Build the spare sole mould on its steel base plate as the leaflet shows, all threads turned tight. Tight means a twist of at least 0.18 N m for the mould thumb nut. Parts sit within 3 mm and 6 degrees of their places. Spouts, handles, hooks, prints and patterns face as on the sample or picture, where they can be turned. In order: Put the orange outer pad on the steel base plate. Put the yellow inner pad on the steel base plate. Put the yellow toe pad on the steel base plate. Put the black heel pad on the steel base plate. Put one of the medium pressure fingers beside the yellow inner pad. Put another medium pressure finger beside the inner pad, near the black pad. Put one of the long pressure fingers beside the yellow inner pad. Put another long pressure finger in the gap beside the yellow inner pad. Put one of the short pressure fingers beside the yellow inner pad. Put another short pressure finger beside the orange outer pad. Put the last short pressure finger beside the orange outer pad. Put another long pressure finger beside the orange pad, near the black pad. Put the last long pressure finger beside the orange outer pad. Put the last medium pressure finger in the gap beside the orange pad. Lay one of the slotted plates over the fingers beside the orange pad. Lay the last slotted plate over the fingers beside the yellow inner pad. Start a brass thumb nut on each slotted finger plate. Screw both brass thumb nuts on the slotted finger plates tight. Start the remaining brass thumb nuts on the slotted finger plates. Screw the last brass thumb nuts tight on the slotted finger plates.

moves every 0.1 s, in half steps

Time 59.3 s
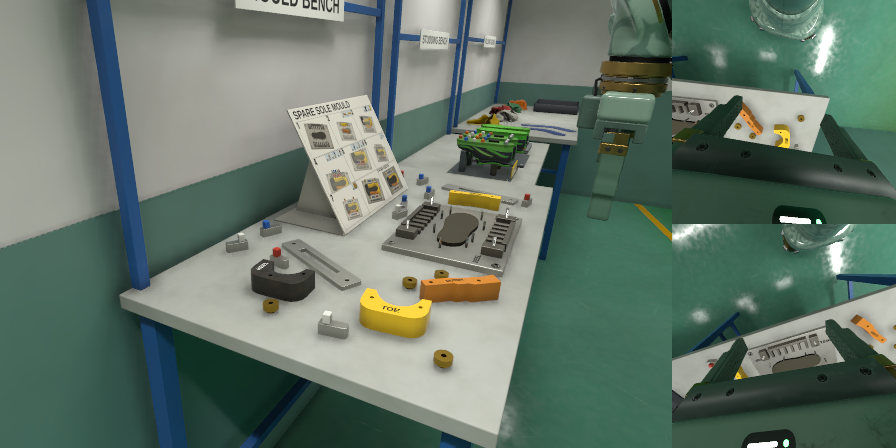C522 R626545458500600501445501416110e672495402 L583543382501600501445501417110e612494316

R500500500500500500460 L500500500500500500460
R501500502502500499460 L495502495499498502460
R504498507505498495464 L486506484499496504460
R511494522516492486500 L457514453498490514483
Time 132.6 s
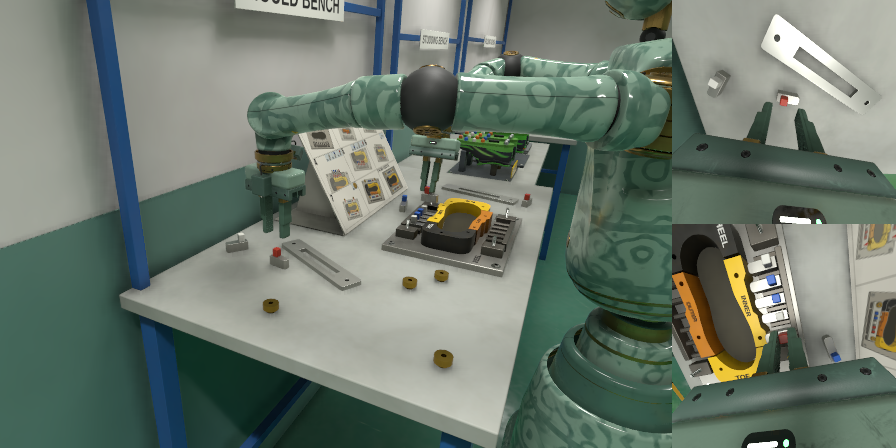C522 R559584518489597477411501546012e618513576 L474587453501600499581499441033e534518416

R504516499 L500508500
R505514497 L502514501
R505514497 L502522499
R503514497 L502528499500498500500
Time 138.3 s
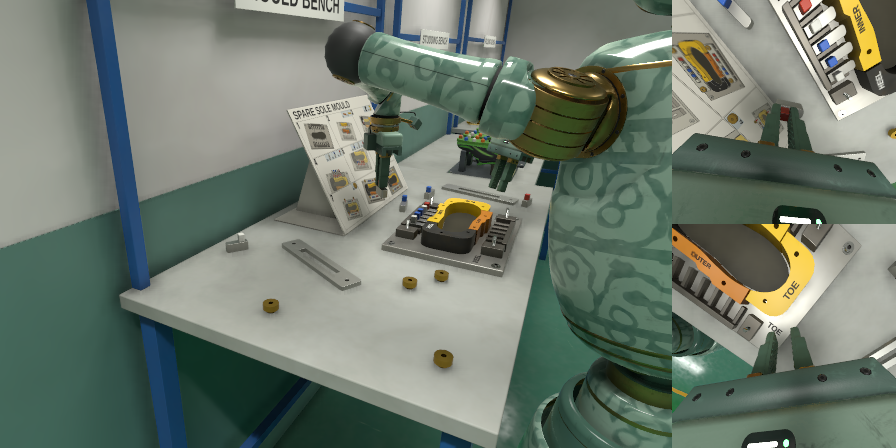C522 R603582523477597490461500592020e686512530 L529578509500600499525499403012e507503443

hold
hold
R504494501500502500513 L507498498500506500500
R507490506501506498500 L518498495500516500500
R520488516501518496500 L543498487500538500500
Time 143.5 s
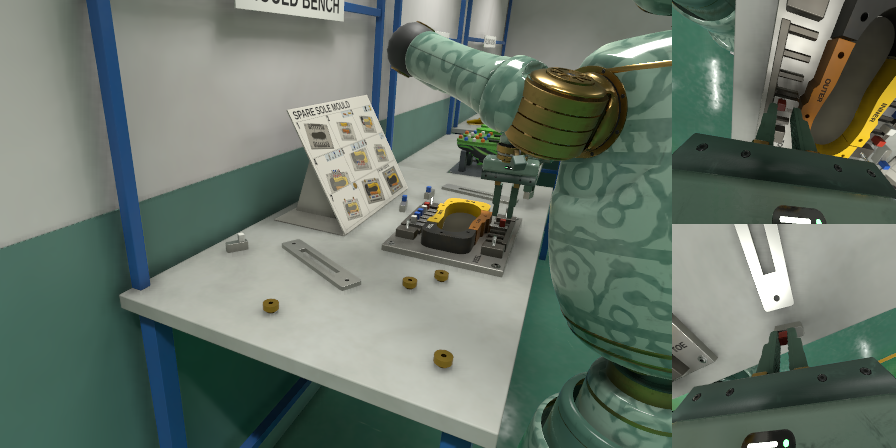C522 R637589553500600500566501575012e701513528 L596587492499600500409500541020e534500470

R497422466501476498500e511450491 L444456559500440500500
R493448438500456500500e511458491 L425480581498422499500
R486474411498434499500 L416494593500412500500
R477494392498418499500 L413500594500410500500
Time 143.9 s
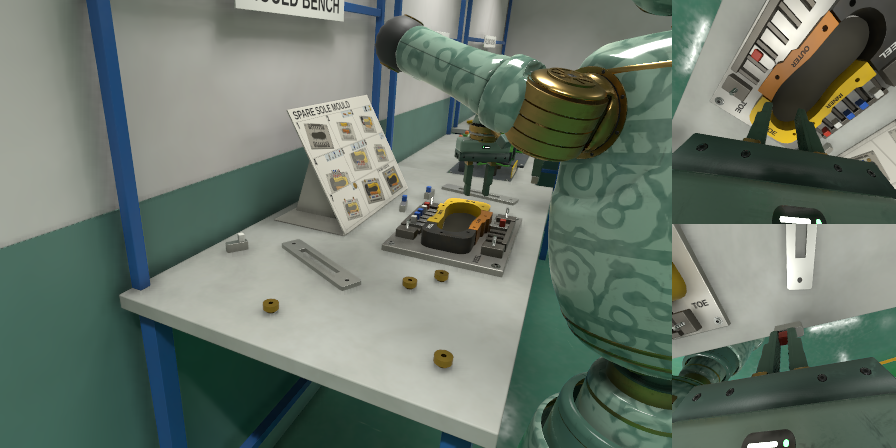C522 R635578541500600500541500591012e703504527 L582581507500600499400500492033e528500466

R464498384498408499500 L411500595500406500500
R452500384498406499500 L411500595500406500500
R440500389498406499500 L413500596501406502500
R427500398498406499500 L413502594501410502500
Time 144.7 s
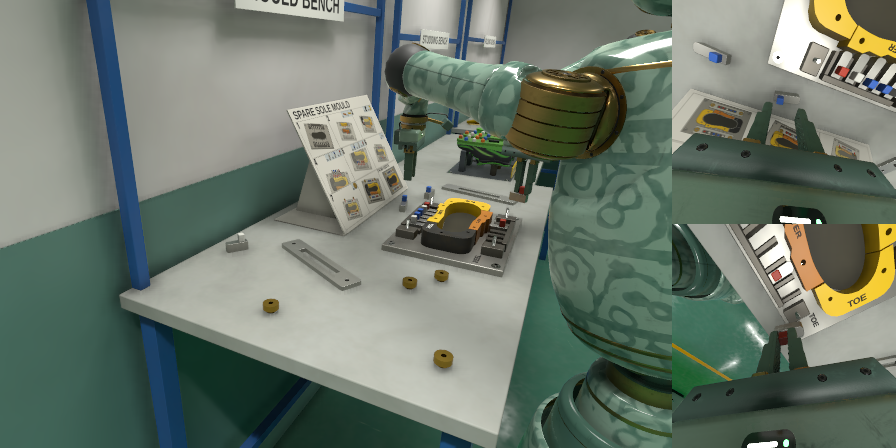C522 R609578502501600500423501564012e671500527 L550582541501600498468499405033e535511473

R447516466498456501500 L493528509
R471524484499478502500 L501522502
R490526493
R499520498500498500500
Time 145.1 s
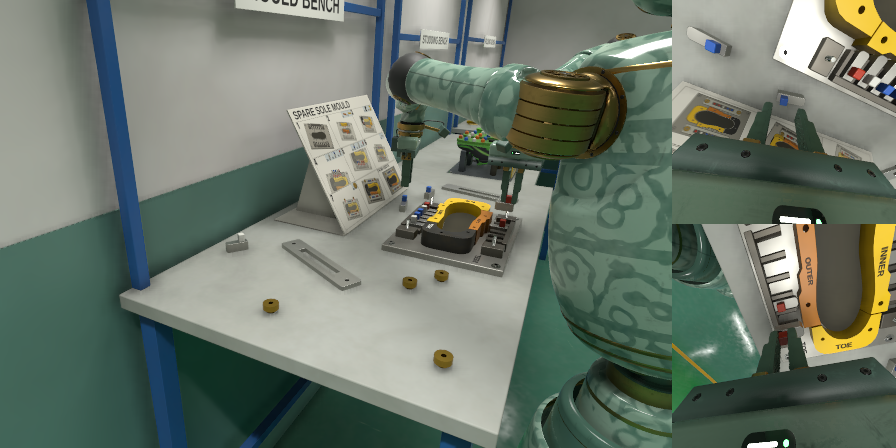C522 R601582497501600500411501546012e662502525 L549587542500600499472499404033e536514474

L501500498
hold
hold
hold
R501506498
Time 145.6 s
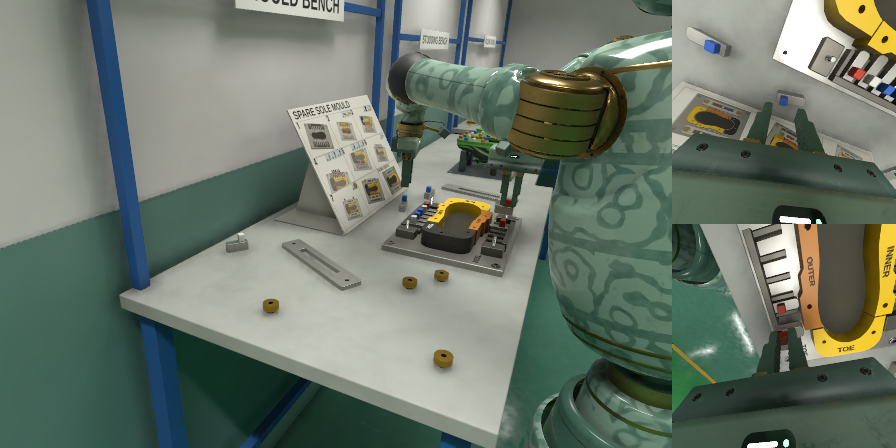C522 R601584497501600500411501546012e662503525 L549587542500600499472499404033e536514474

R499514498 L500502500
R498516499 L500508500
R496514501 L501514498500498500500
R496512501 L501522498
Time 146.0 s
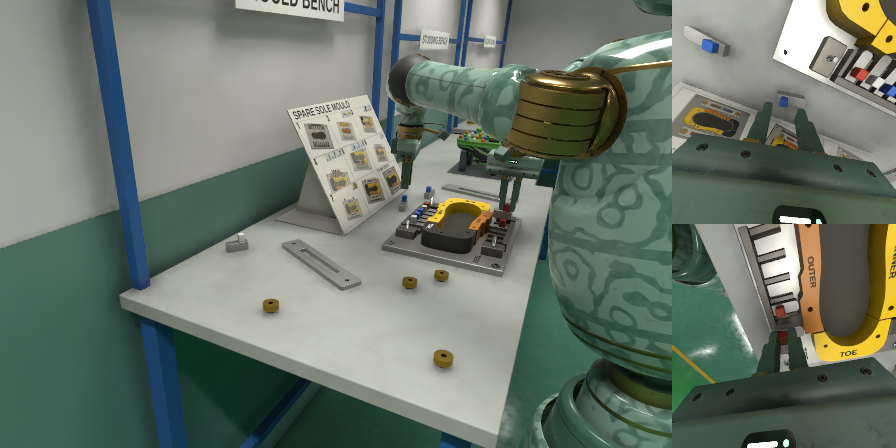C522 R601587497501600500411501546012e661505525 L549588542500600499472499404033e536515474

R498514501 L501528498
R500518500499500502500 L501530498
R501522498 L501530498
R501520498 L500524500
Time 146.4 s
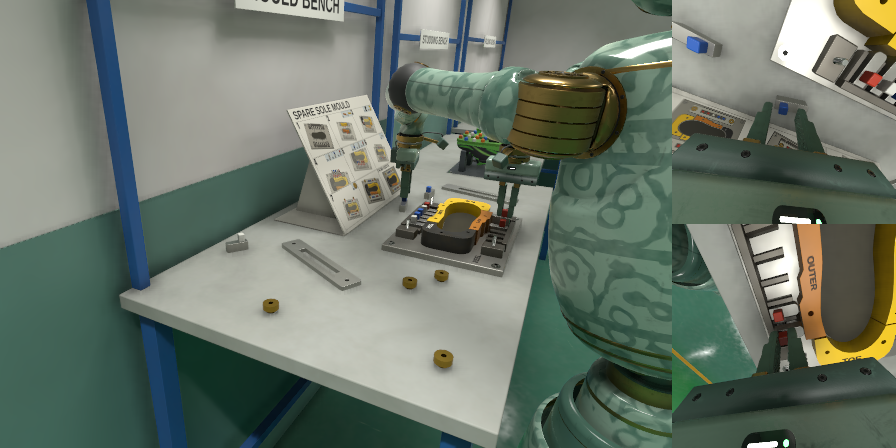C522 R601590497501600499411501546012e660508526 L549594542500600499473499404033e537519474

R500516500 L500520500
R502512499 L500510500
R502508499 L502504499
hold
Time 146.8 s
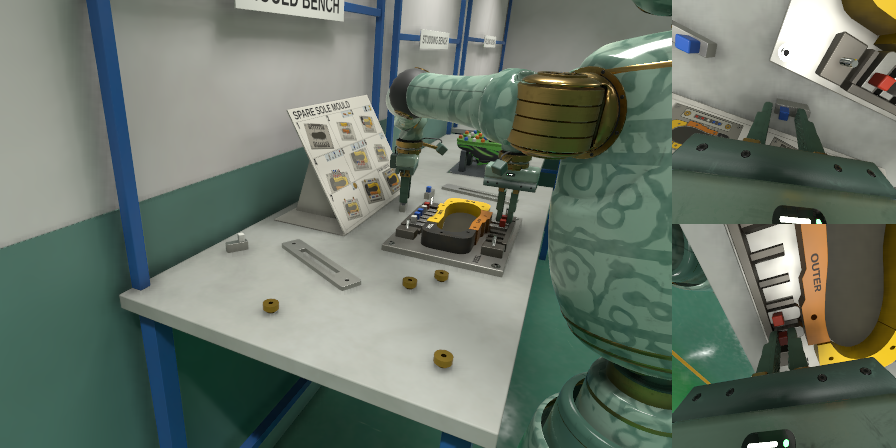C522 R601594497501600499411501546012e660510526 L549598542500600499473499404033e537521475

R500500500 L501500498
hold
hold
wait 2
R501500498500500500510 L501498498500500500467
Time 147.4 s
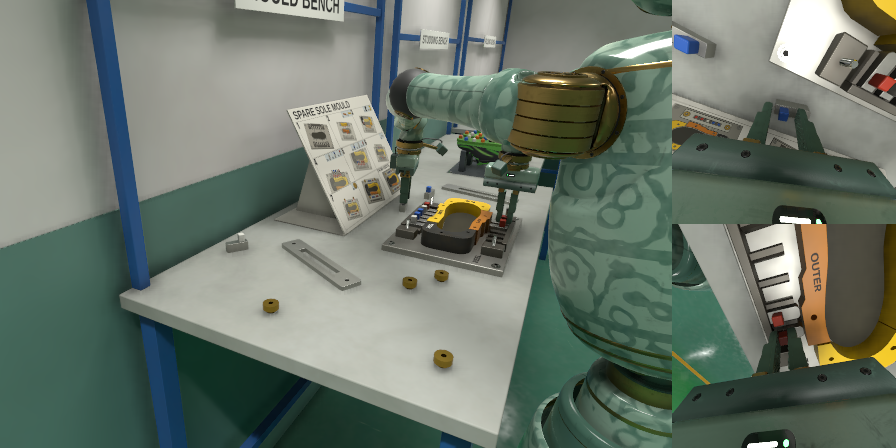C522 R601594497500600499411501546012e660510526 L549598542500600499473499404030e537521475

R501500498500500500508
hold
hold
R501492498
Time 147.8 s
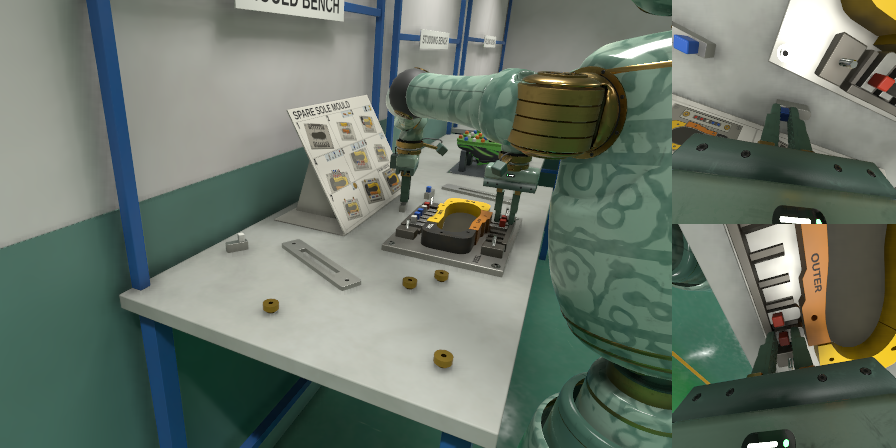C522 R601594497500600499411501546020e660510526 L549598542500600499473499404012e537521474

R501480498
R503462505500504500500 L500492500
R508442515495510503500 L500482500
R518440538488526507513 L502456499
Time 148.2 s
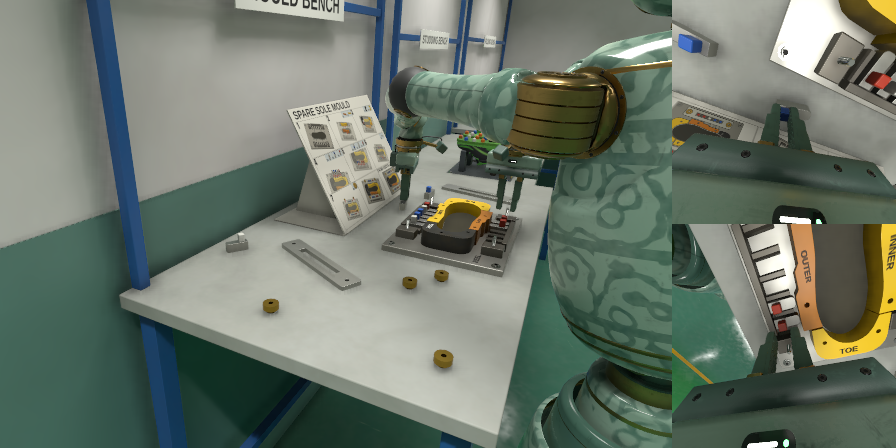C522 R602585500499600497414500551022e663506526 L549596542500600499473499404012e537520474

R528462568479544515500 L502424499
R529482597475560522500 L508410488500508500500
R522494614473568528500 L519422468500522500500
R505496622476572533500 L534448437500544500500
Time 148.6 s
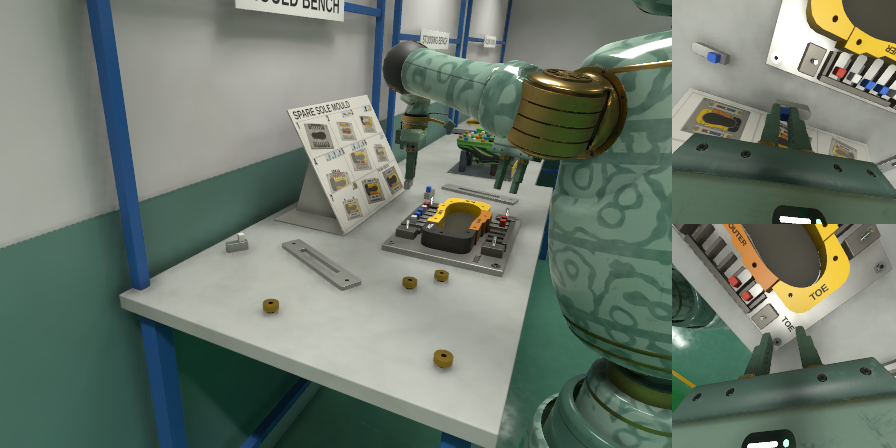C522 R606582517482597485438501579033e686511530 L551581539500600499466499406012e533509471

R486496625481574536500 L551474406500566500500
R460494626487574538500e538546496 L564490385498582499500
R437494621493574540500e504544499 L569498374498588499500
R415494611499574541500e481542501 L569500374498590499500
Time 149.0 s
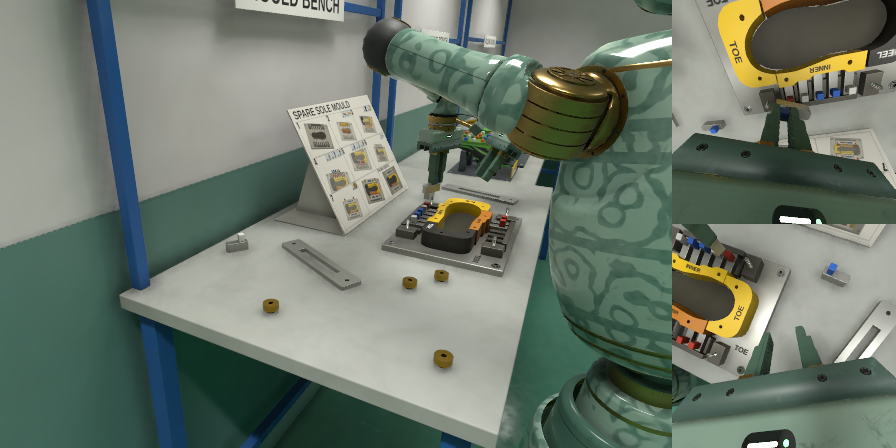C522 R597581546447585496493501600033e695521530 L564578515499600500418500443012e523501462

R398494598503574542500 L569500372498590499500
R391492585507570541500 L571500373496592499500
R392490567512566539500 L571500373498592499500e501472490
R410496547514554531500 L568500376498588499500
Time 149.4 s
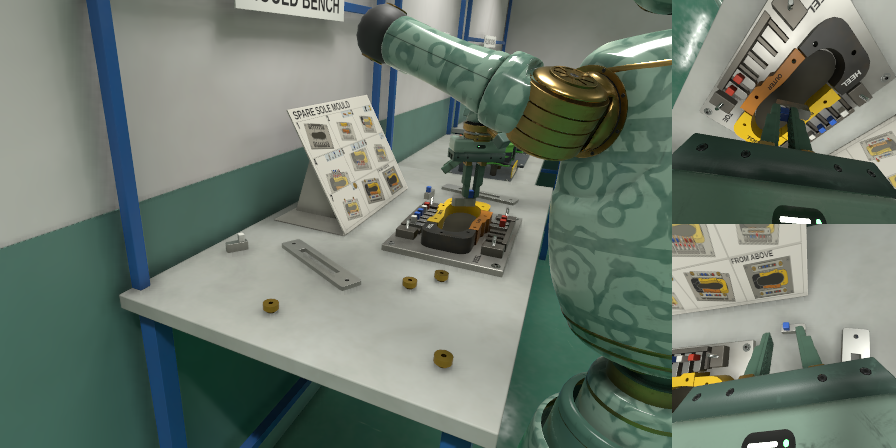C522 R576580563433568530541501591033e684530530 L579578489499600500400499504012e520495457

R439506524511534520500 L565498381498582499500
R468520510507516510500 L553506407498566499500
R485522502 L535516441498544499500
R494518498 L519524468498524499500
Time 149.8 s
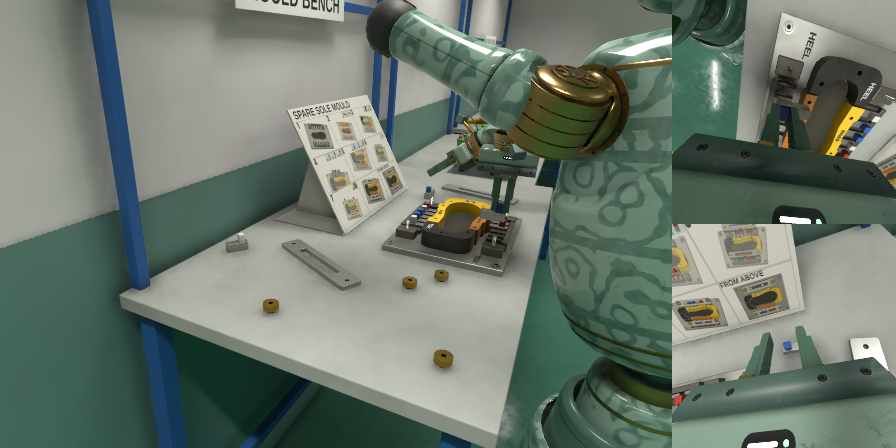C522 R571584566432562540551500586033e677536528 L588580473500600500410500543012e524493459

L506526485
L502520494
hold
hold
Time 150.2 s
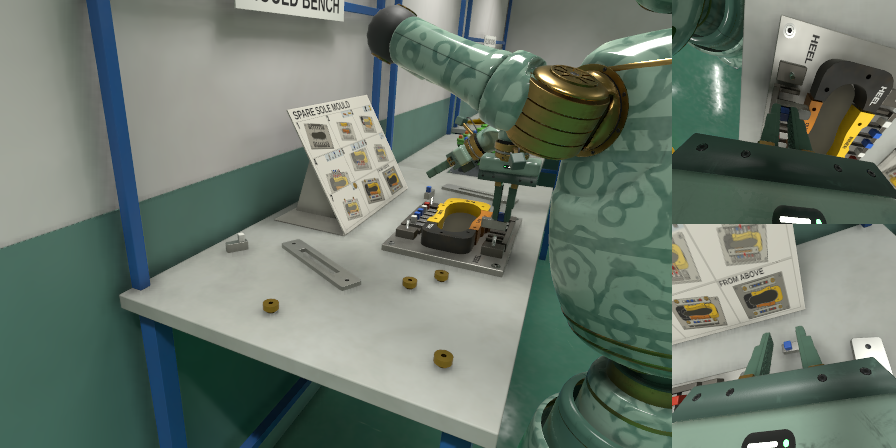C522 R570585566432562540551500586033e676537528 L588583472500600499411500545012e525495461

R501500498
hold
L501504498
R501500498500502500500 L501512498
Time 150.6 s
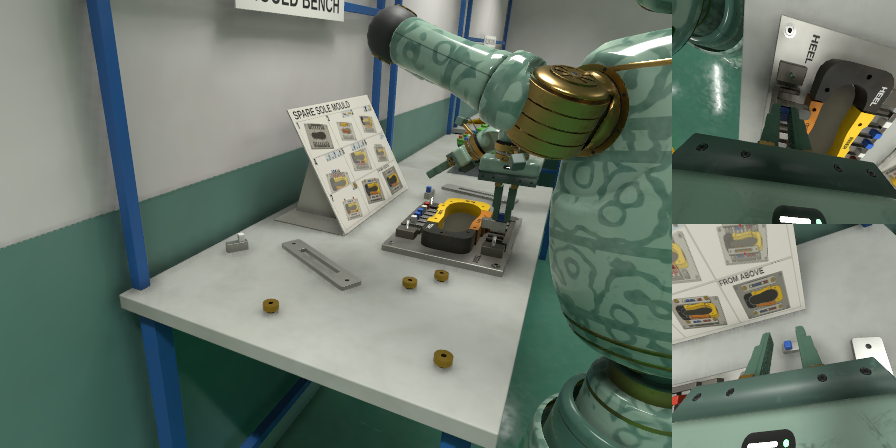C522 R570585566432562540551500586033e676537528 L588584472500600499411500545012e525496461

R501504498 L500516500
R499510498 L498516501
R498518499 L496514501
R499526498 L498514501
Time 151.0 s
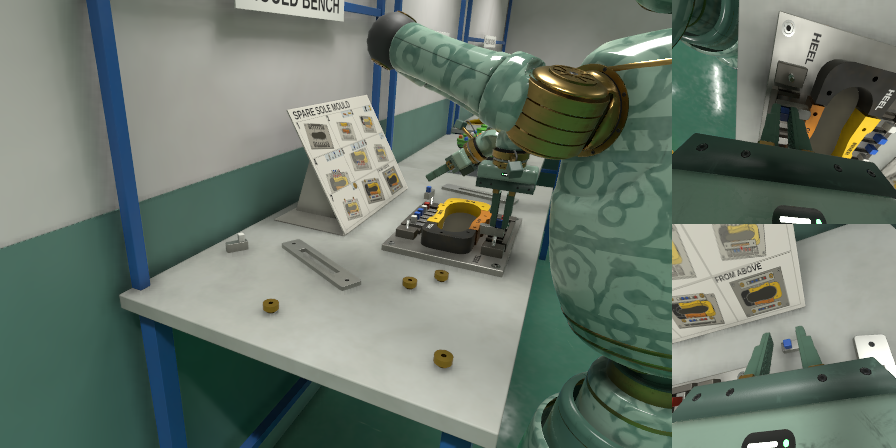C522 R570587566433562540551500586033e676539527 L588587472500600499411500545012e525498462

R501532498500502500500 L498516499
R501532498 L501518498
R500530500 L501520498
R500522500 L501520498
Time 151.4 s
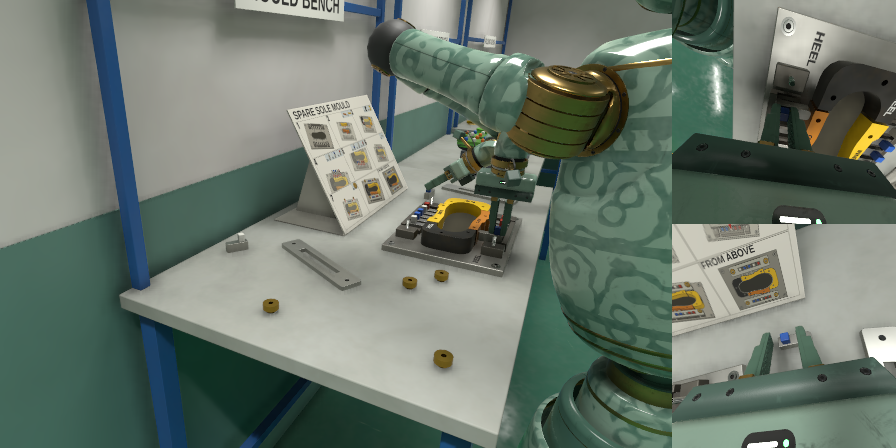C522 R570595566433562541552500585033e675543526 L587592472500600499411500545012e525501464

R501514498 L500516500
R501506498 L502510499
L502504499
hold
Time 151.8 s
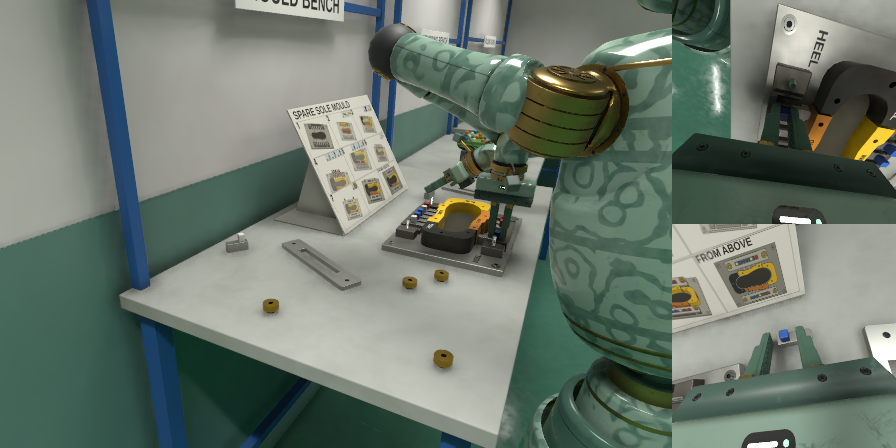C522 R570596566433562541552500585033e674545525 L588594472500600499411500545012e526502465

hold
R500500500500500500467 L500502500500500500510
L500502500500500500508
hold
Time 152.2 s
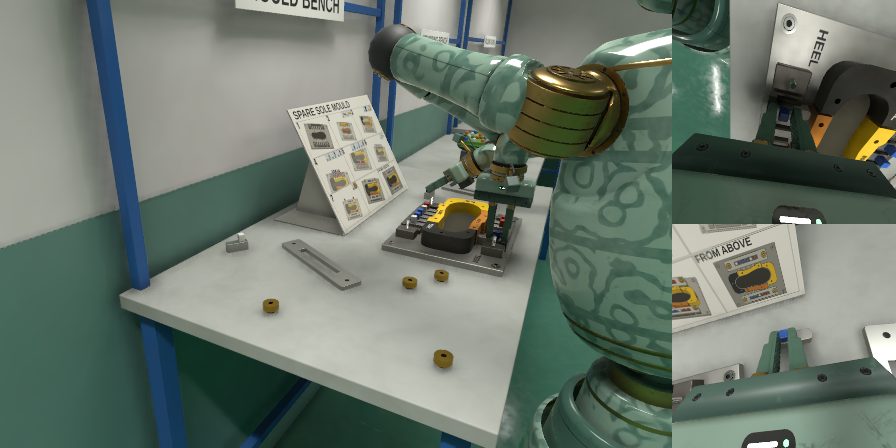C522 R570596566433562541552500585012e674545525 L588594472500600499411500545020e526503465

R501498498
L501496498
R501494498 L501488498
R501488498 L501474498
R501470498 L496450499500498500500
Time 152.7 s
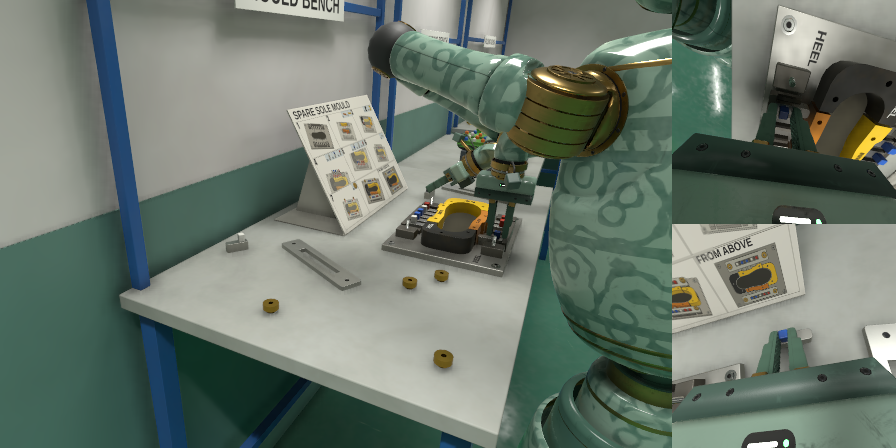C522 R570596565433562541552500585012e675544525 L588593472500600499411500545020e525501464

R499454496500498500500 L490432499499492502513
R497438482500490500500e512456516 L468442497498472501500
R493430465500482500500 L445466495496450501500
R489436443500470500500 L420486496496430501500
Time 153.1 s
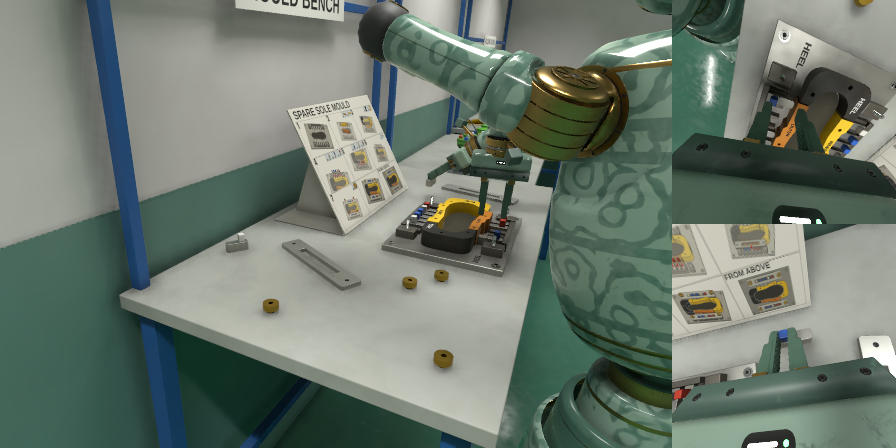C522 R569584562431562537547500588012e677537528 L581581472499600498404500527033e519495455

R487446421500460500500 L405496496496418501500
R490466404500452500500 L400500495494412500500
R493482394500446500500 L400500495494410498500
R499494394500444500500 L400500495494410498500
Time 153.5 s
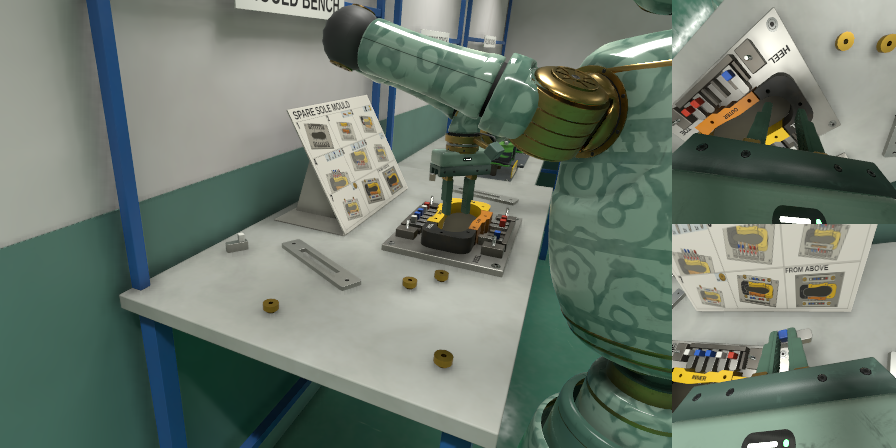C522 R567577544423562513516500599012e680530530 L561580471502600494406500467033e505498436

R504496391500444500500 L399500496494410498500
R510498391500446500500 L401500497496412499500
R518498393499446502500 L401500497497412497500e471538411
R526500393498444501500 L399500498497410497500
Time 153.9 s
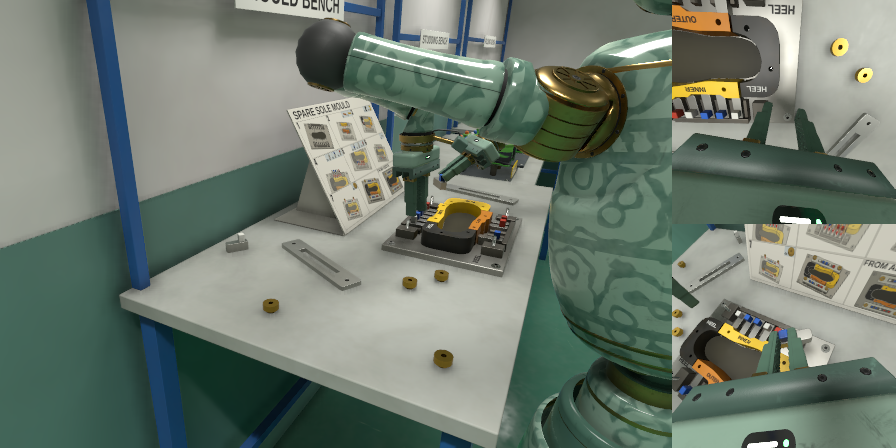C522 R569576522424562483478500598012e682531530 L541580470509599495445500417033e497505416

R531500397498444499500 L399500498497410497500
R538498396500444500500 L399500498499410496500
R545500398500444500500 L399500498499410496500
R551500402500444500500e501506496 L396500500499410496500
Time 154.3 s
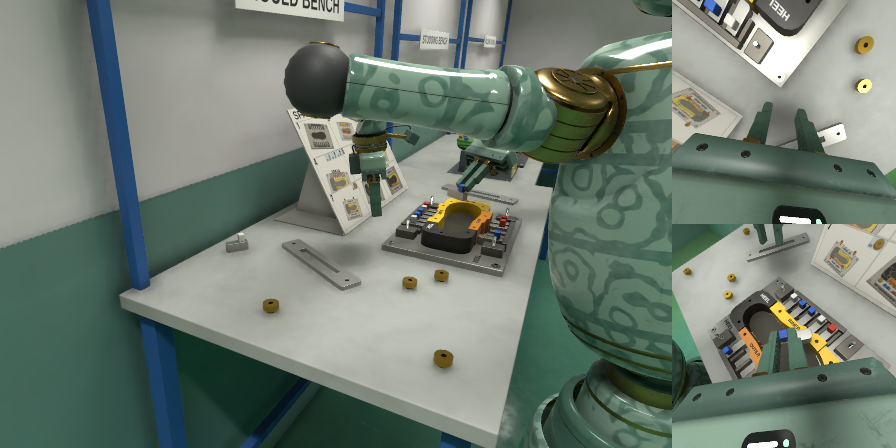C522 R577576501436562455442500582012e683534529 L520580470514599501506500400033e495512401

R555498409498444499500e497502497 L398500500501412496500
R557498414498448501500e496502499 L398500500503410497500
R554502426498454499500 L396502500503410497500
R544504446500464500500 L396500502503410497500
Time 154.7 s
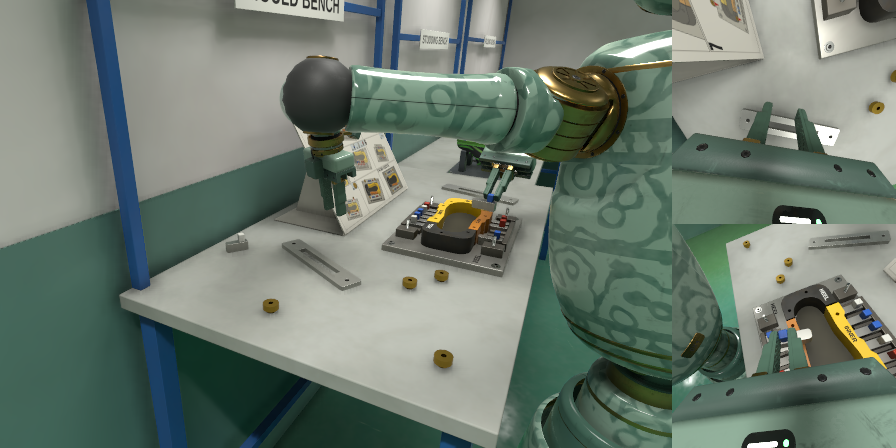C522 R588576484456562435417501556012e683534529 L499581470514598511565499424033e496515393

R531508463500474500500 L396498502503410497500
R517518478 L396498500504410499500
R507526491498494499500 L396500500506412502500
R502524499 L394500499506412502500
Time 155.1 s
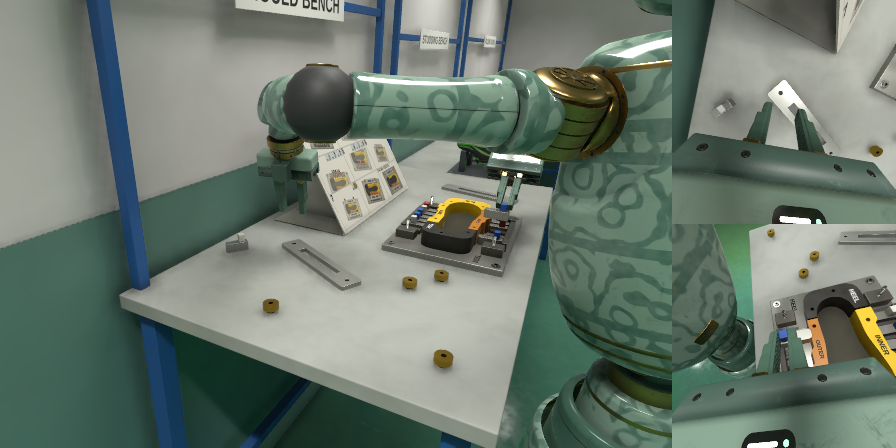C522 R592579479464561430411501546012e682536529 L478581470506598520598499478033e496517390

R502514501 L394498499506412502500
R501506498 L401498499506418502500e494488521
L413500498503426503500e499488525
L439508502503448503500
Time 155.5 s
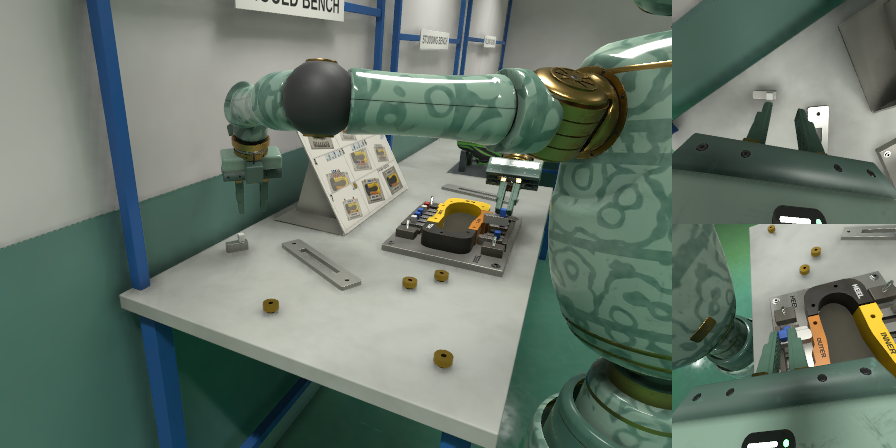C522 R592582479465561429411501545012e682537528 L457581470493597523593498537033e496516394

L466522501501472502500
L485526500501488502500
L496522501
L500512500
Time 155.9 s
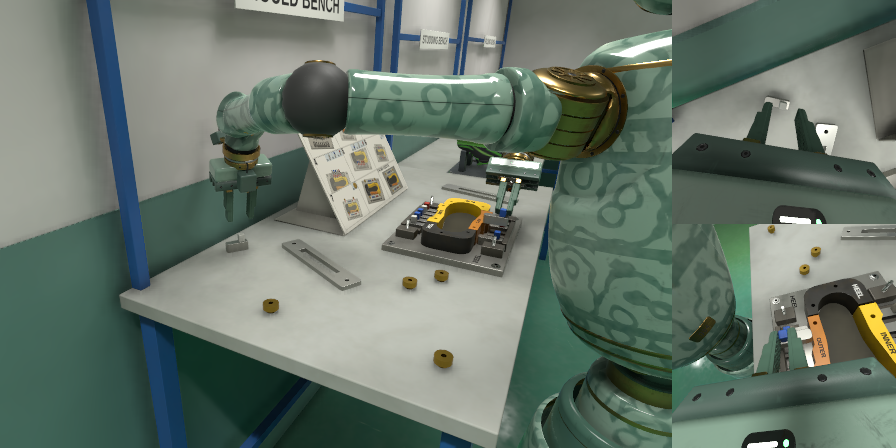C522 R592582479465561429411501545012e682537528 L453586470489597522587499549033e495517396

R502498501
hold
hold
R500506500 L502500501
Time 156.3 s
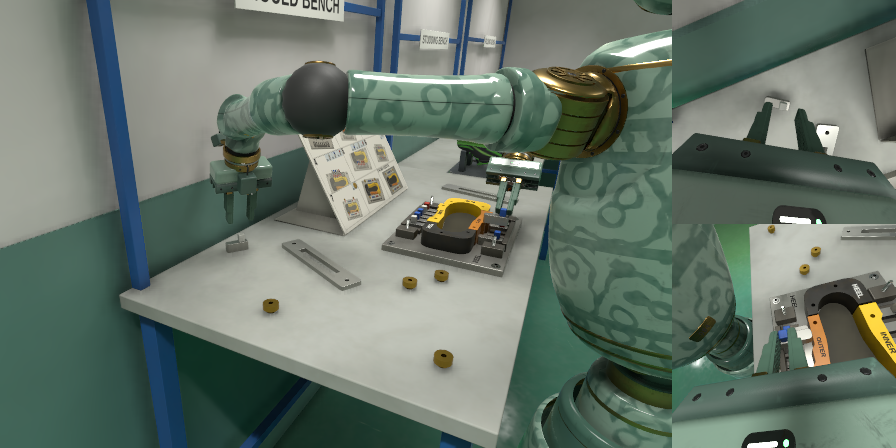C522 R592582479465561429411501545012e682537528 L453586470488597522587499549033e495517397

R500514500 L502502501
R498516499 L502508499500502500500
R498514501 L503514497
R498514501 L501522496500502500500
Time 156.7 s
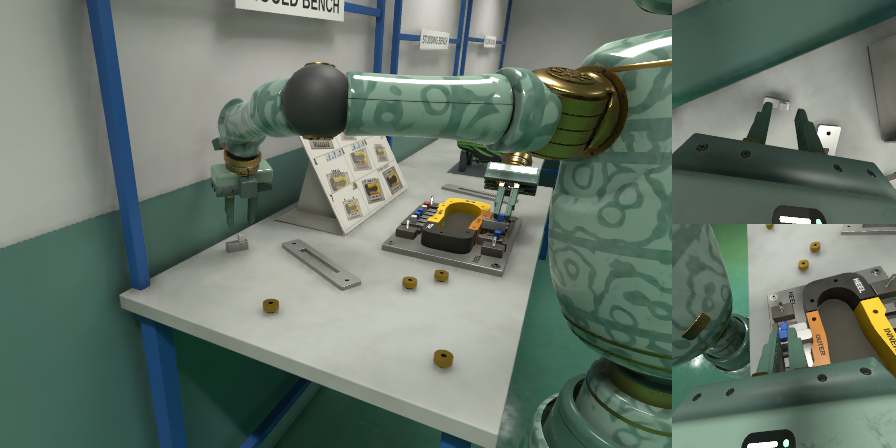C522 R592585479465561429411501546012e681539528 L453588470489597522588499548033e495517397

R498516499 L501528498
R500518500 L502530499500502500500
R500520500 L502530499
R501520498 L501526498
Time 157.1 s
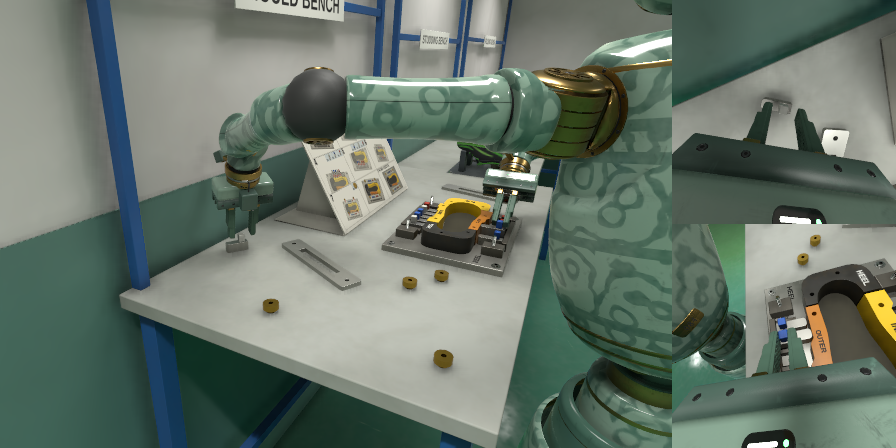C522 R591589479465561429411501545012e681541527 L453595469489597522588499547033e495519398

R501520498 L501520498
R502514499 L500510500
R502508501 L500502500
hold
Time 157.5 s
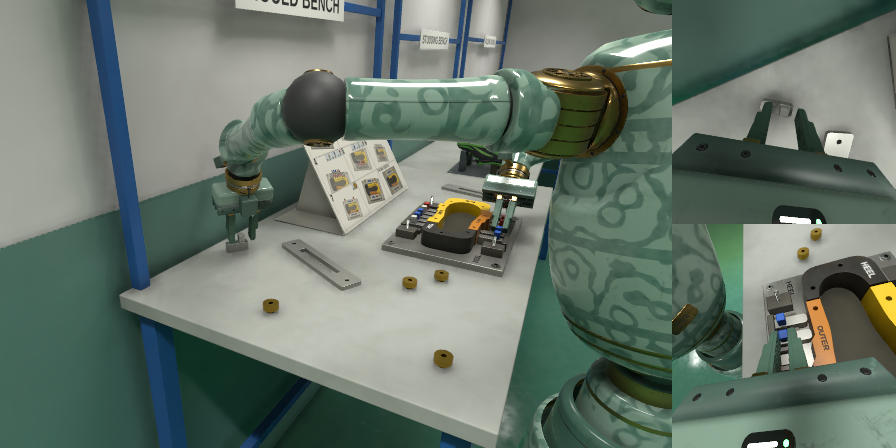C522 R592592479465561429411501545012e681543527 L453597469489597523588499547033e495519399

hold
hold
R500500500502500501510 L501500498499500502467
R501500498502500501508
R502498499 L502498501500500500500
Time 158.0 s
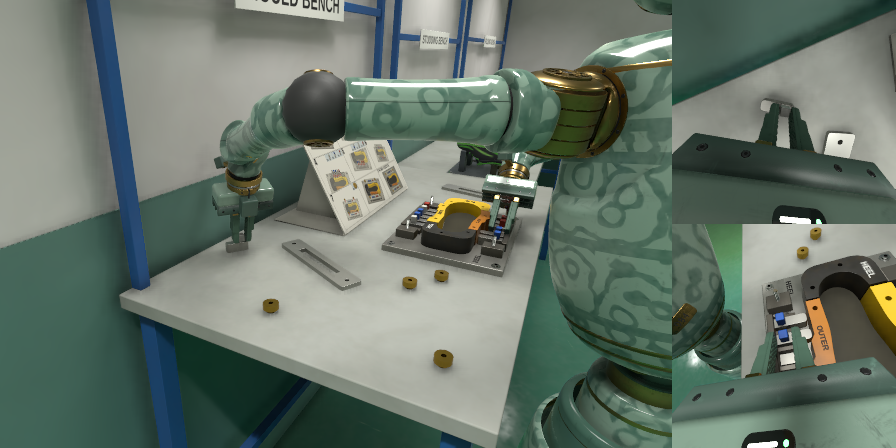C522 R592592479464562430411501545020e681543527 L453598469488597522588500547012e495519399

L502498501
R500496500 L500492500
R500490500 L501484498
R500478500 L506460500500502500500
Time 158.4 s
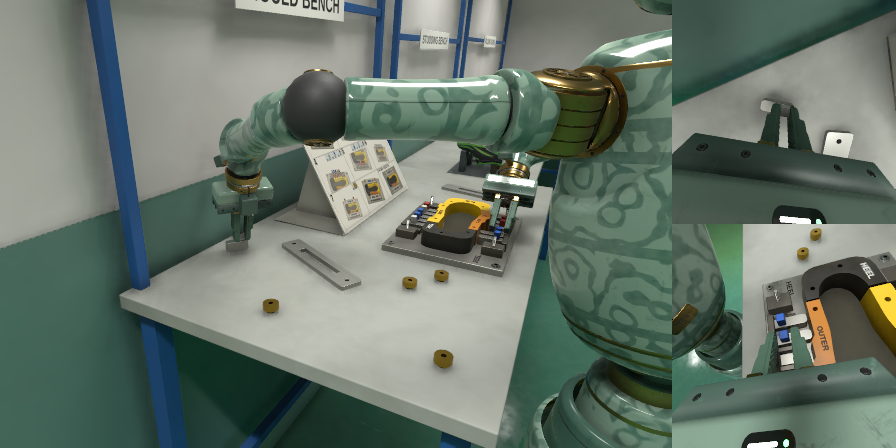C522 R592592479465562430411501545020e681543527 L453596469489597522588500547012e495519398

R501462502500502500500 L518428501500504500500
R505458512502508499500 L545414504500508500500
R508466529507518496500 L581420508500514500500
R514480552513530491540 L611444511500520500500
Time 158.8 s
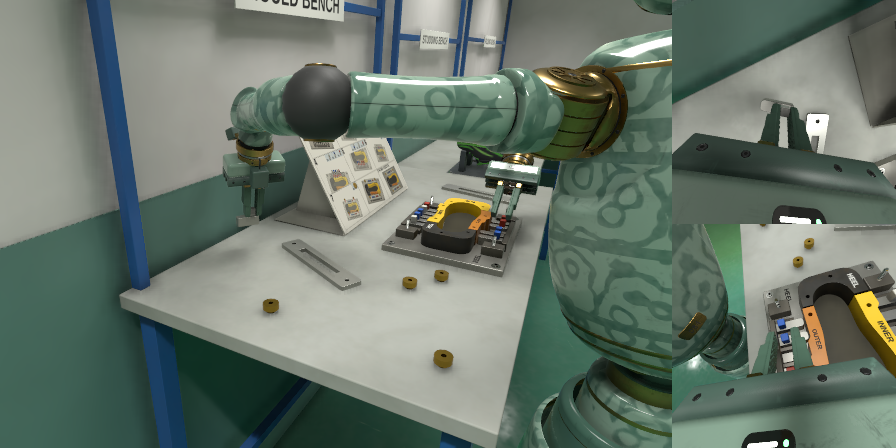C522 R592584482461564434414500551020e684537528 L462581470490597523591500542012e496517392

R519492574516542486540 L629470514500526500500
R523502589519550483530 L635490513501528498500
R525504596520554481500 L637496514501526498500
R528504599519556478500 L639498514501526498500
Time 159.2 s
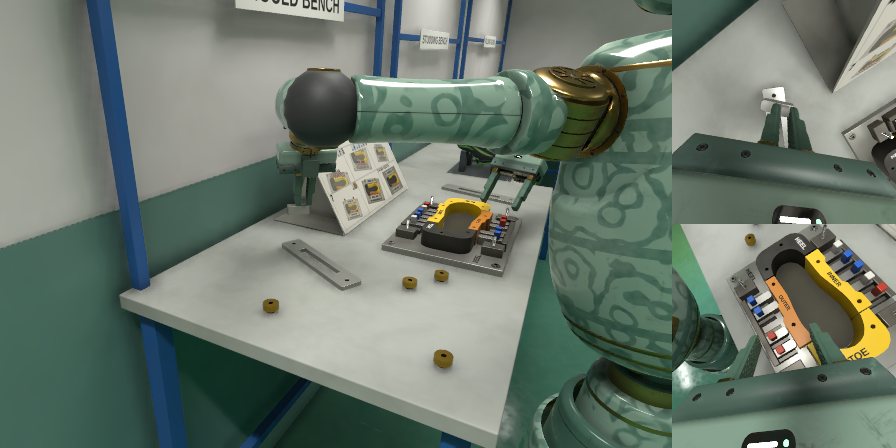C522 R596584500451576458436501577067e694528529 L489578473494597525597500525012e497518387

R530502600515554477500 L639500514500528500500e495486524
R530504600513556475500 L641500515498528499500e492480537
R532504599512556472500 L641498515501528498500e494476552
R533504597508556471500 L640500513499528498500
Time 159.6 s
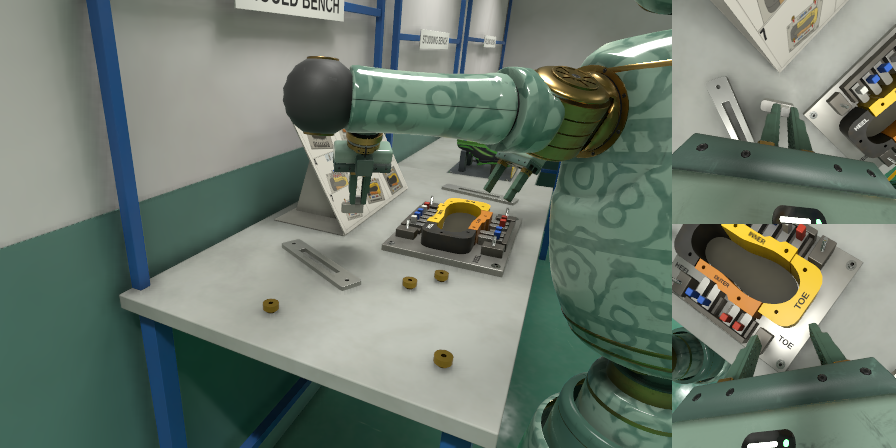C522 R602585518453586483467501594067e698520529 L514577476497597525600501508012e496514394

R533500597506556471500e483460501 L639500514501528498500
R536502593502556471500e477464502 L640500513501528498500
R536502593500556471500 L640498513501528498500
R536502593496556470500 L640500513499528498500
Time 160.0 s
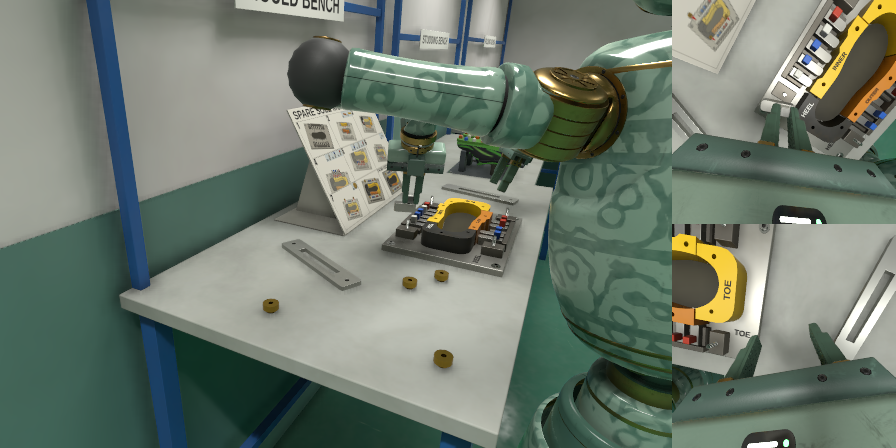C522 R610586541471596503512501599067e694513530 L545577479503597525599501486012e496509413

R535500589494556471500 L640500513499526498500
R534500585491554473500 L640500511501526498500e545482633
R533500582491552474500 L642498511501528498500e563484636
R528500568489544478500 L637498510499528498500e574490627
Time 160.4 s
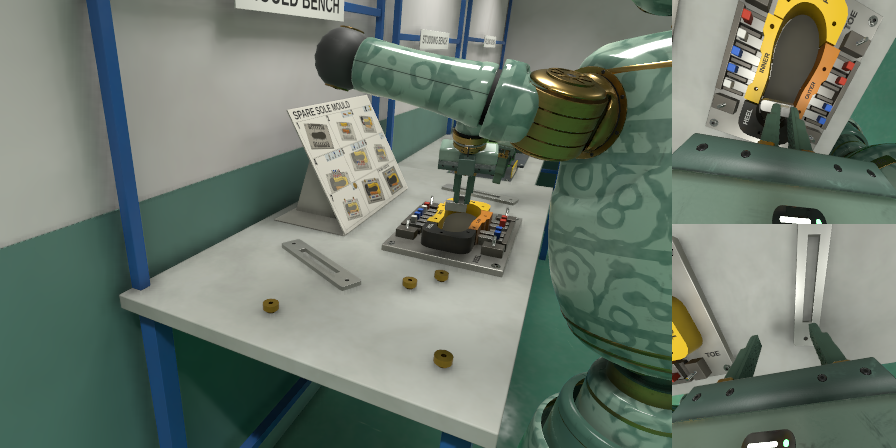C522 R617586560492600504549501587067e685511530 L573577482507597524595501468012e505505441

R521502550492534485500 L626500509499524498500e577494611
R512510530494522492500 L600506505501518498500
R504524514497510495500 L565516504501512498500
R501528502 L533524501
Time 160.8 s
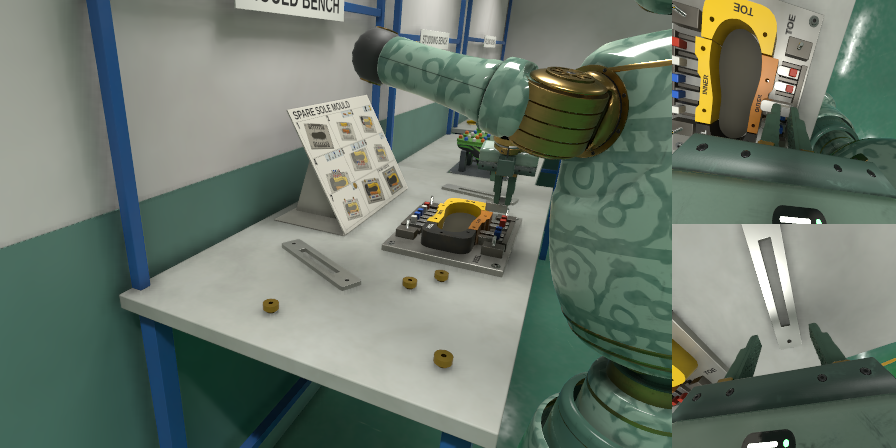C522 R620588567500600499564501577067e678513530 L593579484511597522590500456012e519505459

R498520499 L511526499501504498500
R501510498 L502520499
hold
hold
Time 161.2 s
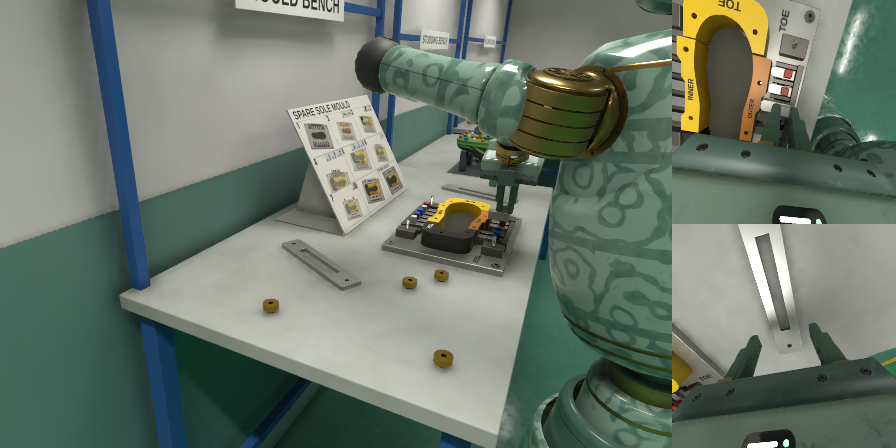C522 R620591567501600499564500577067e677515530 L594583485512597522589500454012e520508461

R500500500
hold
hold
L501506498
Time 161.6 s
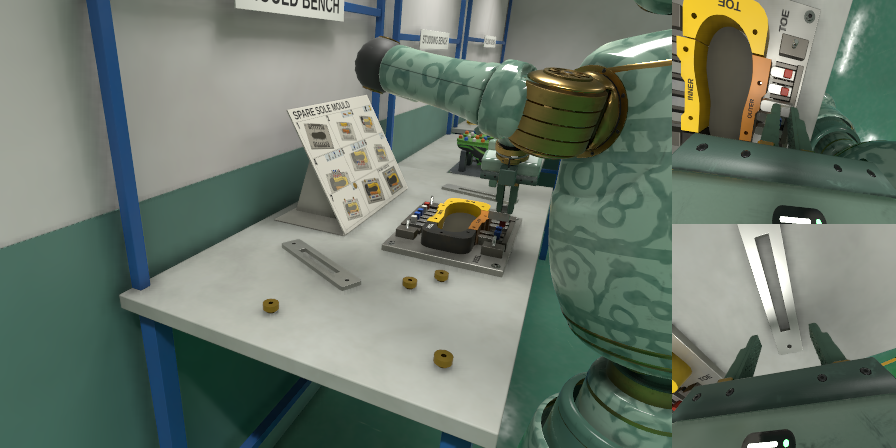C522 R620592567501600499564500577067e677515530 L595583485512597522589500454012e520508461

R501502498 L501514498
R501508498 L498516499
R502514499 L496514501
R502522501 L496512501
